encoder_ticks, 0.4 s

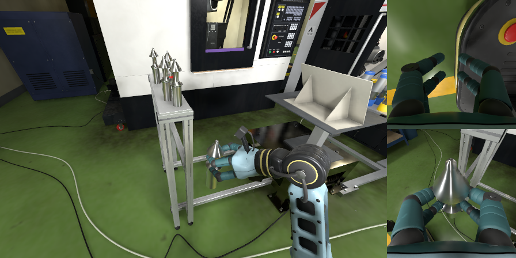R joints 19 6 -7 136 -137 96 -103, 464 -66 983, 55 67 -50, 77 -64 0, 15, tips 19 -15 129, 19 15 129, -19 24 129, -19 -23 129. L joints -11 13 -45 33 3 -17 134, 85 235 294, 0 1 -100, 0 -100 -1, 22, tips 18 19 131, 19 -19 131, -19 -19 131, -19 19 131. Torso joints 595. Base. Head 0 34. Camera 139 -3 1313, 82 0 -57, 0 -100 0
2267,2119,1963,3592,489,3137,879,15,19,-15,129,19,15,129,-19,24,129,-19,-23,129,1926,2191,1532,2428,2078,1852,3573,22,18,19,131,19,-19,131,-19,-19,131,-19,19,131,595,0,0,2048,2047,2439

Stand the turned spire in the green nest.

2269,2119,1963,3592,490,3138,880,0,20,5,119,17,-16,112,-21,-13,111,-21,11,114,1927,2191,1531,2426,2080,1853,3572,22,18,19,131,19,-20,131,-19,-18,131,-19,19,131,595,-6,-13,2047,2048,2440
